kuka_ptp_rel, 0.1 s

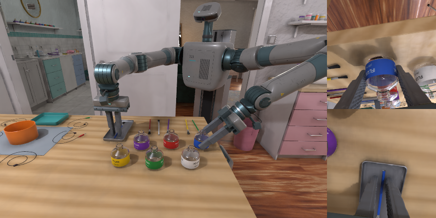R joints 88 -5 -86 31 -94 97 0, 766 -13 800, -9 -7 -99, 58 -81 0, 18. L joints -53 115 28 120 99 -14 -11, 585 293 805, 45 -55 -71, 77 64 -1, 59. Torso joints 555. Camera 1106 540 1168, -70 -60 -38, -65 76 1

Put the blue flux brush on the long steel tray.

R: PTP_REL {A1 0.52, A2 -0.08, A3 0.14, A4 -0.16, A5 0.17, A6 0.48, A7 -0.08}
L: PTP_REL {A1 -0.16, A2 -0.13, A3 0.26, A4 -0.13, A5 0.44, A6 -0.20, A7 -0.50}
L: GRIP(92.4)
